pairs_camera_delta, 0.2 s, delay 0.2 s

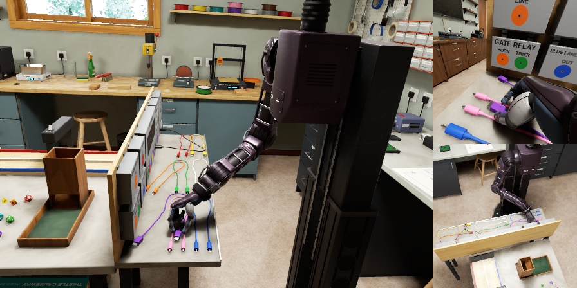R -112 253 934, -12 97 -21, -99 -13 -5, 10, tips 13 24 104, 13 55 105, 6 36 60, -8 34 51, -18 33 47. Base. Camera 611, 6 -93 -38

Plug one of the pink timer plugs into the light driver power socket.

position x=+16 y=-14 z=-29 rotation rx=+0.0 ry=-1.4 rz=-0.5 grip=+4 thumb thumb_x=+0 thumb_y=-3 thumb_z=+0 index index_x=+0 index_y=+3 index_z=+0 middle middle_x=-1 middle_y=+0 middle_z=+3 ring ring_x=+0 ring_y=+0 ring_z=+3 little little_x=+0 little_y=+0 little_z=+2 | base forward=+0 left=+0 turn_left=+0.0
